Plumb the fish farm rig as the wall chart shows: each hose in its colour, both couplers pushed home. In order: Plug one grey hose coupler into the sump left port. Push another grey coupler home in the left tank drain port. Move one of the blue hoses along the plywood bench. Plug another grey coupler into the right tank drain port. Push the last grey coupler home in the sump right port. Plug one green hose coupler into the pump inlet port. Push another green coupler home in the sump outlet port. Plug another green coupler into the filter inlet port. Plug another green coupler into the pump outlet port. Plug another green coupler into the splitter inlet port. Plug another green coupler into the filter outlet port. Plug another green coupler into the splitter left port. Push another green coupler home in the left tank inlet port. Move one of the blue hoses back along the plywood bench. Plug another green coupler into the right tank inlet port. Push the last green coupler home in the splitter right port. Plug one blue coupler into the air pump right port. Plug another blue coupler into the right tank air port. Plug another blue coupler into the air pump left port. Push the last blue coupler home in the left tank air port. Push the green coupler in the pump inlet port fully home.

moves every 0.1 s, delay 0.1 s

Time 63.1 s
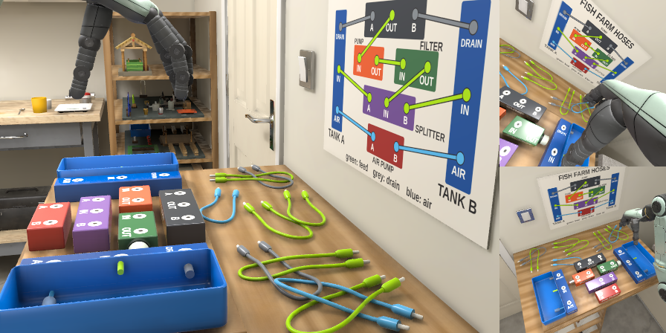C515 R458520435500600500599500512115t519487648i527625649m505626650r484626645e381533415

hold
Rm500498500
Ri497500500m500477498r500488501
Ri495500500m501448482r500451492
Ri493500499m502437455r502431465
Rm502456451r503443438
Rm502482467r504475447
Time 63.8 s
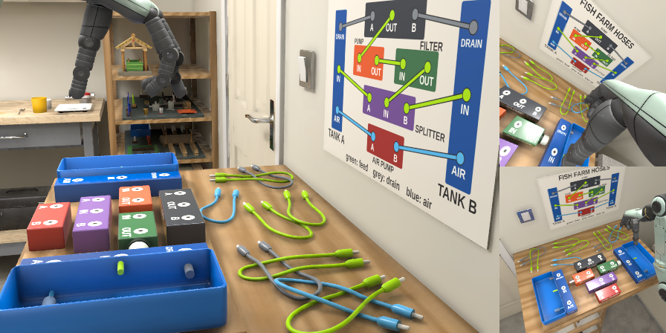C515 R458520434500600500599500512090t519487648i522623649m506570628r483573634e381533415

Rm501496487
Rm500499493r500500492
Rm500500494
B500500502
B501500509
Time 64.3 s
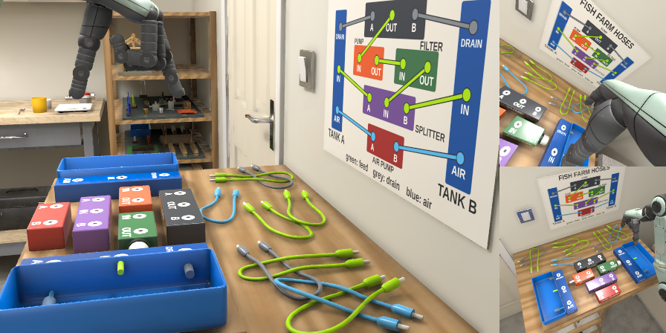C515 R458520435500600500599500512080t520487647i520621650m508553590r487548580e381533415

B502500519
B503500527
R500500502 B504500535
B504500543
B505500549
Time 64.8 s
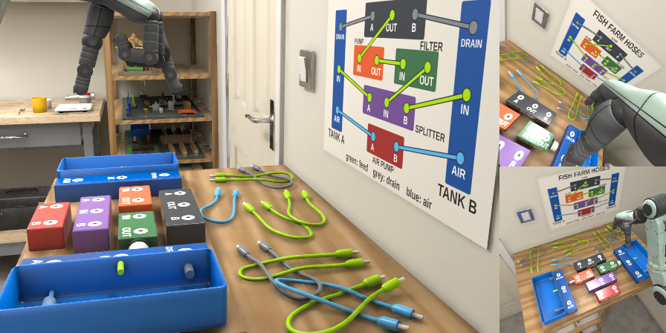C515 R455520452500600500598500522080t520487647i520621650m508553590r487548580e380533426

R499500501 B505500554
B506500559
B506500562
B507500564
B507500564
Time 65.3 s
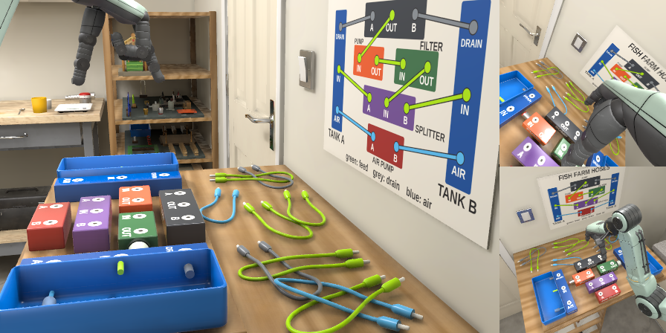C515 R441520489500600500590500543080t520487647i520621650m508553590r487548580e373533448

B507500563
B506500561
B506500559
B505500554
B505500548
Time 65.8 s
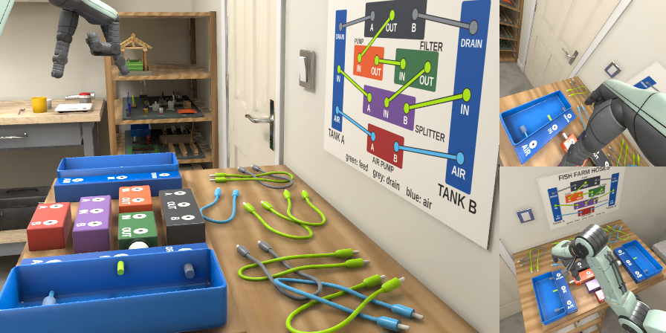C515 R417520524500600500578500563080t520487647i520621650m508553590r487548580e361533468

B505500541
B504500535
B502500527
B502500518
R501499498 B501500508
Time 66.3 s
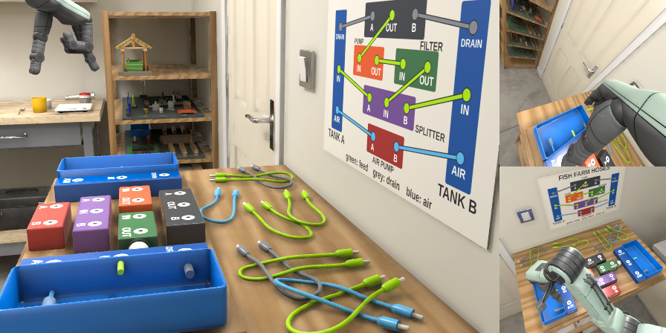C515 R400520542500600500568500573080t520487647i520621650m508553590r487548580e354533477

B503500499
B509500488
B518500476
R503502501 B526499465
B533499456
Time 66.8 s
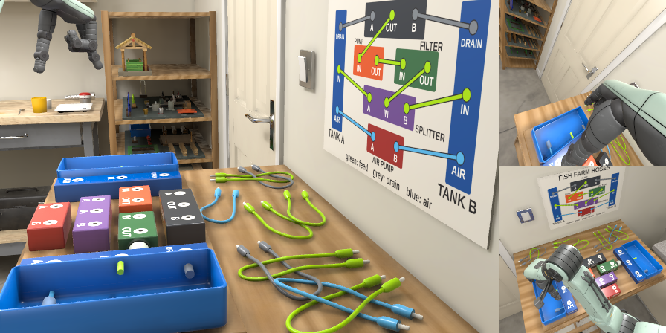C515 R410520540501600500571500570081t520487647i520621650m508553590r487548580e364533478

B538498451
R502500499 B542498445
B545498442
B545498441
B544498442
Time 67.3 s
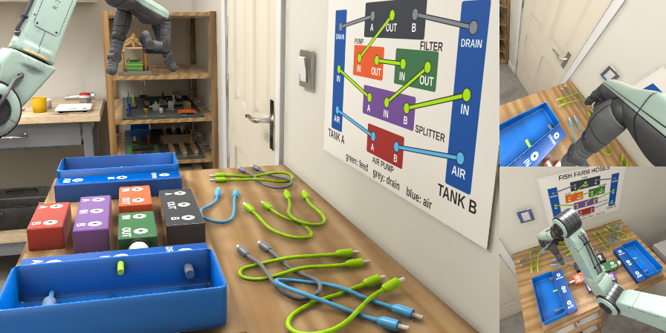C515 R455520528500600500584500554080t520487647i520621650m508553590r487548580e397533477

B540498447
B535498453
B529499462
B522499472
R497499501 B513499482
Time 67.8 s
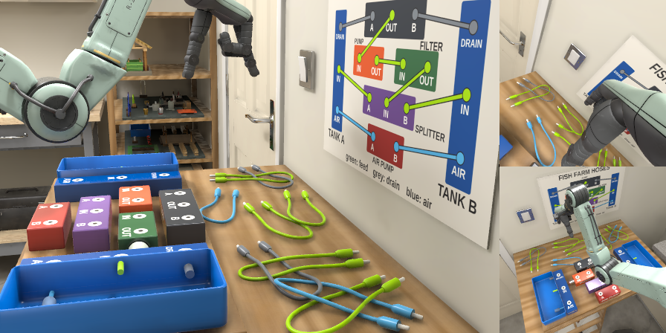C515 R491520510500600500593500538080t520487647i520621650m508553590r487548580e422533471

B505500492
R497498501 B501500489
B500500475
R500500498 B501500462
B501500459
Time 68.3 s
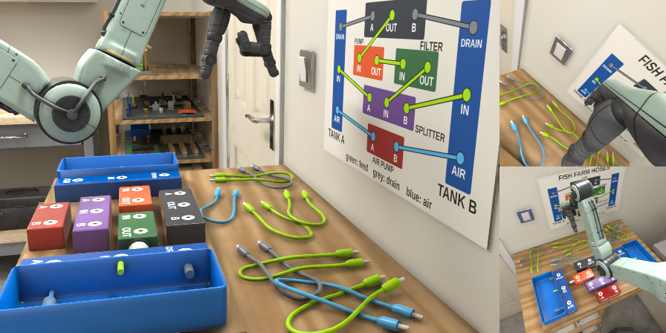C515 R497520500500600500595500531080t520487647i520621650m508553590r487548580e427533464

B501500466
B500500480
R498499502
R498499503
R500500502
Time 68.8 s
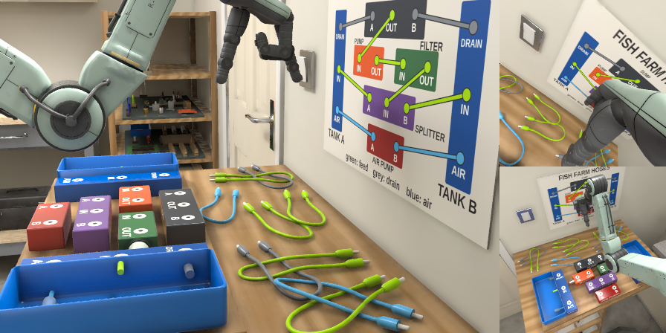C515 R503520486500600500597500523080t520487647i520621650m508553590r487548580e429533458

hold
hold
hold
hold
hold
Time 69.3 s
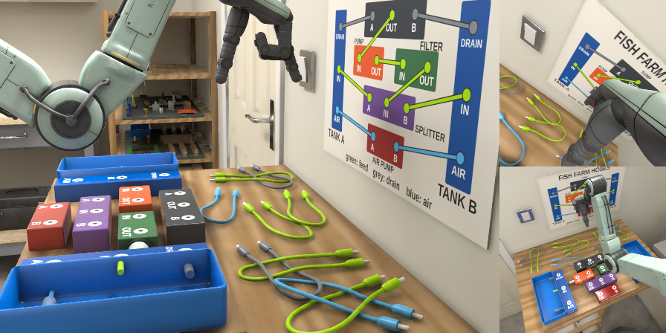C515 R504520486500600500597500523080t520487647i520621650m508553590r487548580e429533458

hold
hold
R502508508499496499500t500503501i500497500
R504516518497492497500t500507501i500494500
R506525527496488496500t500509501i500492500
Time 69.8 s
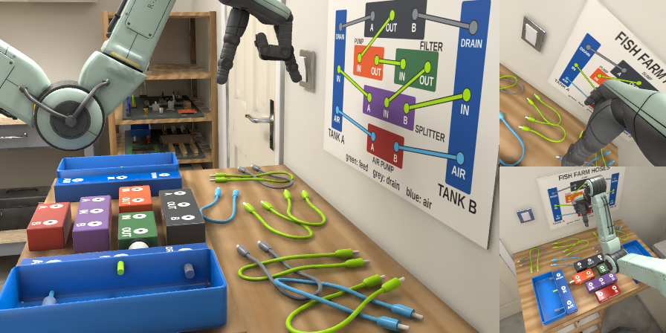C515 R504523488501600499596499527077t520489648i520617651m508553590r487548580e427535459

R508532534495484495500t500510500i500493499
R509535537494483494500t500510500i500493499
R509536538494482493500t500510500i500492500
R508536538495482493500t500510500i500491495
R508537538495482493500t500510496i500490490
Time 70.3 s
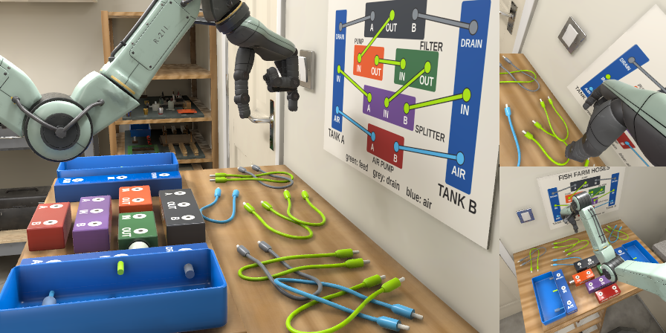C515 R510541507513599489583495556054t520505649i520604650m508553590r487548580e420540464

R508537538495482492500t500510489i501491485
R508537538496482492500t501510484i502491486
R507538538495482492500t502508484i502491491
R506538538495483492500t502508491i502491497
R507537537495483492500t501509496i501491499
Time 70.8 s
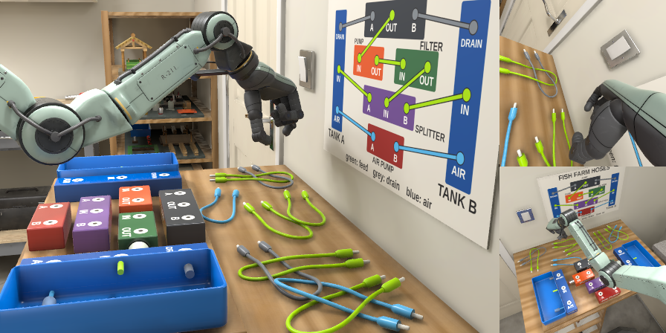C515 R515561529530594486558494581028t522522631i522586631m508553590r487548580e416541469

R506537537495482492500t500510499i501490500
R505535536496483492500i501495500
R505532533497485493500t500505500i500495500
R503525525497488494500t500506500i500497500
R502516517498492495500t500498499i500497499
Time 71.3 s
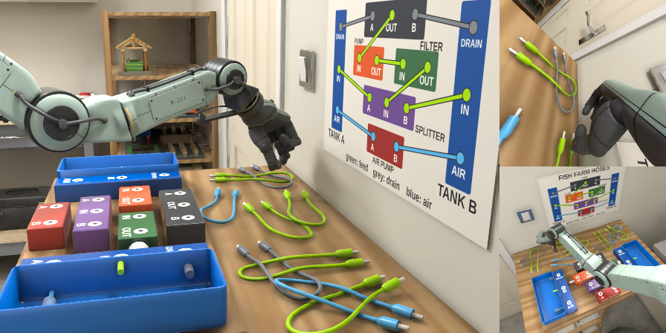C515 R519580548545588488531497595011t522534629i524575631m508552589r487548580e417536476

R501508509500496497500t501506496i502490495m500500497r500501497
R500502502501498499500t500499500i500499500m500500501r499500500
Rt500502501i499503501m500500501r500500501
Rt500500501i500502501r500500501
R501501500t500500501i500502501
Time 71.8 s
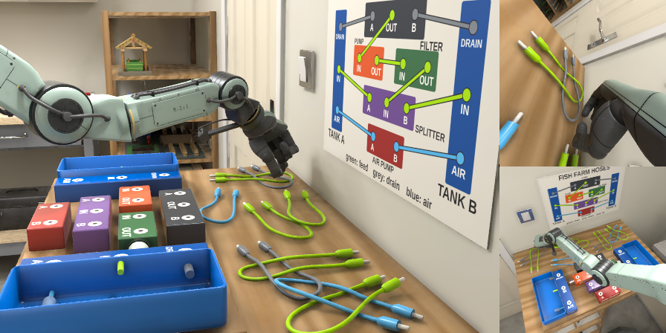C515 R519584551549587490525497597007t522537628i524573630m508552589r486548580e418535477

R501508500t500501500i500500501
R501515500i499502501
R500517500t500501500
R500515500
R499512500
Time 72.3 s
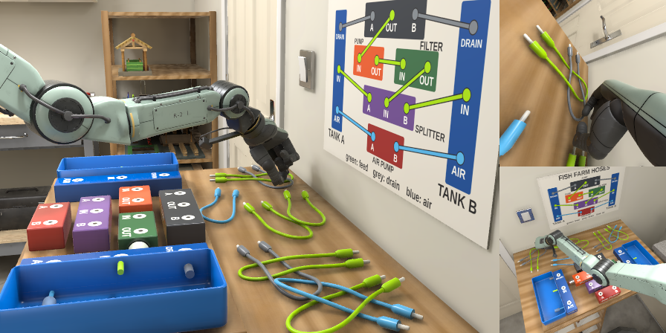C515 R519590551549587490525497597006t522538628i524574631m508552589r487549579e418535477

R499510500
R500506500
hold
hold
R500502499t500503500i500497500
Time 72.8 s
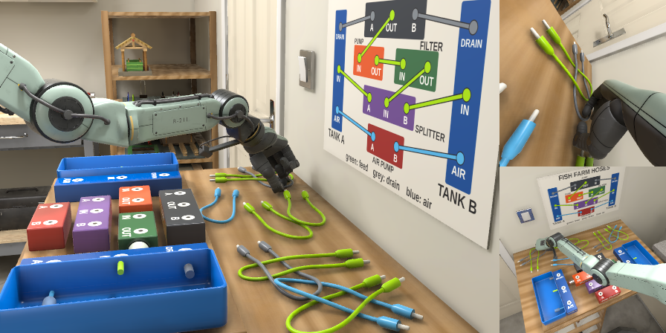C515 R519593551549586490525497597006t522538628i524574630m508552589r487549579e418535477

R500500499t500504500i500496500
Ri501495500
Rt500503500i501495500
R500500500t500503500i501496500
Ri500496500
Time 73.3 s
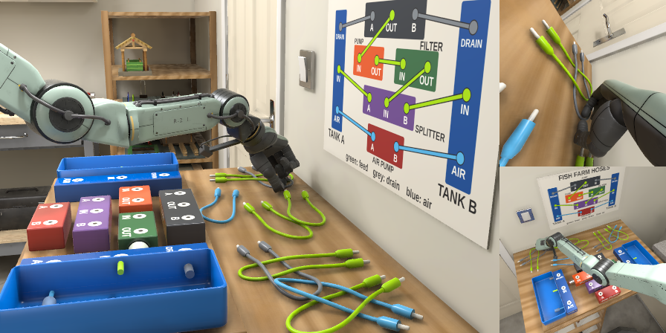C515 R519592551549587490525497597000t522543628i525568630m508552589r487549579e418535477

Rt500503500i500496500
Rt500504500i500496500
Ri501496500
Rt500505500i501495500
R501501499t501504498i501496498
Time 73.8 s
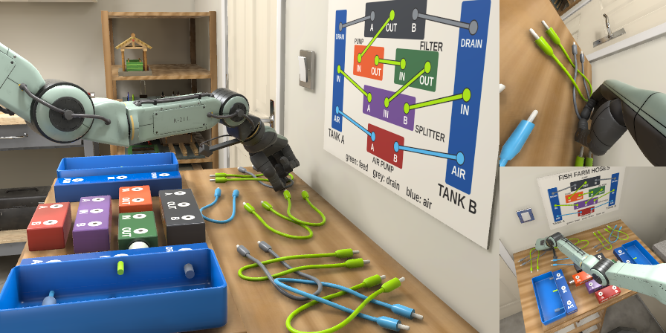C515 R519592552549587490525497597000t522546629i525565631m508552589r487549579e418535477

Rt502515491i503486491m500500497r500500498
Rt503523485i504478485m500500496r500500496
Rt504526483i506476483m500500496
Rm500500496r500500497
Rm500500496r500500497
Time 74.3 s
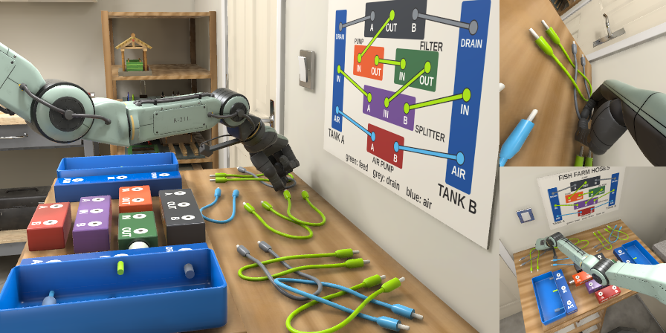C515 R519592551549587490525497597000t522547630i525564631m508553585r487549575e418535477

R500500500i506476482m500500496r500500497
R500492500m500500496r500501497
R500482500m500500496r500501497
R501474500499500500500t504523485i505479485m500500497r500501497
R500469500t503519488i504483488m500500497r500501497
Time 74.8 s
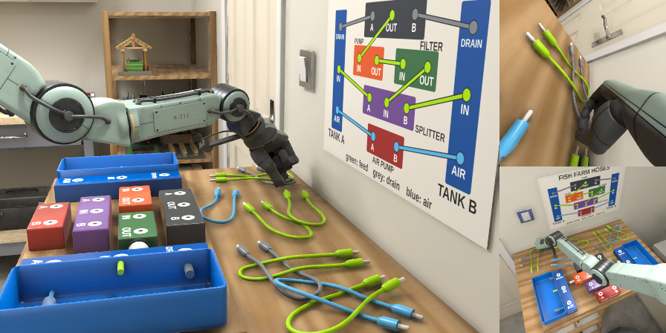C515 R519587551549587490525497597000t522547630i525564632m508553578r487550571e418535477

R500463500496500499500t502515491i503486491m500500497r500501497
R499459500493500497500m500501498
R499454500491500496500t502517490i503484490m500502499r500501499
R498451500490500497500t503520488i504482488
R497449500491500497500t503522486i504480486
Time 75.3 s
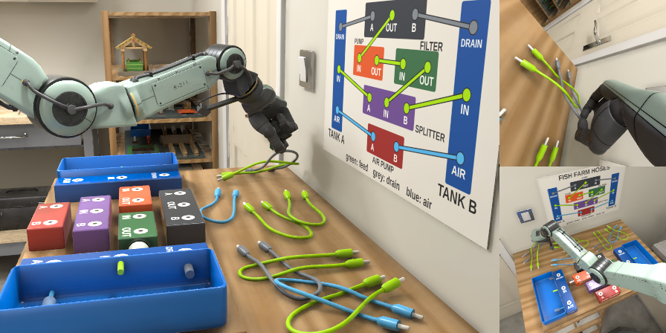C515 R519565551553582481525507597000t523547630i525564632m508554575r486551567e419530481

R496450499491501496500t504524484i505477484
R496451498490501496500t504526482i506476482
R495450499490500496500
R494450499490500496500i506476481
R494451498490501496500
